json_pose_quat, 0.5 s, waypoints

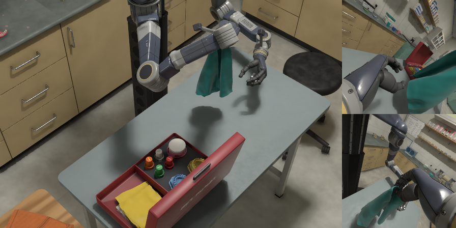R 370 -102 1212, -26 19 -95, -39 88 28, 0, tips 16 43 122, 24 57 125, 6 55 124, -10 43 56, -22 42 51. L 435 17 976, -20 -95 -22, -98 21 1, 33, tips 15 -23 124, 24 -70 126, 7 -71 126, -10 -40 66, -21 -39 60. Base. Camera 1168 -1267 2353, -45 50 -74, 74 67 0
{"right": {"position": [0.370, -0.102, 1.212], "rotation": [0.107, 0.215, -0.963, -0.122], "gripper": 0.000, "thumb": [0.016, 0.043, 0.122], "index": [0.024, 0.057, 0.125], "middle": [0.006, 0.055, 0.124], "ring": [-0.010, 0.043, 0.056], "little": [-0.022, 0.042, 0.051]}, "left": {"position": [0.435, 0.017, 0.976], "rotation": [0.486, 0.493, -0.606, 0.391], "gripper": 0.033, "thumb": [0.015, -0.023, 0.124], "index": [0.024, -0.070, 0.126], "middle": [0.007, -0.071, 0.126], "ring": [-0.010, -0.040, 0.066], "little": [-0.021, -0.039, 0.060]}, "base": [0.000, 0.000, 0.000]}

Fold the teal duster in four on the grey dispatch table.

{"right": {"thumb": [0.018, 0.057, 0.116], "index": [0.022, 0.047, 0.121], "middle": [0.006, 0.047, 0.120], "ring": [-0.011, 0.042, 0.056], "little": [-0.021, 0.041, 0.052]}, "left": {"position": [0.447, -0.037, 0.975], "rotation": [0.525, 0.441, -0.626, 0.371], "gripper": 0.028, "thumb": [0.015, -0.024, 0.124], "index": [0.024, -0.069, 0.126], "middle": [0.007, -0.069, 0.126], "ring": [-0.010, -0.041, 0.066], "little": [-0.021, -0.039, 0.059]}}
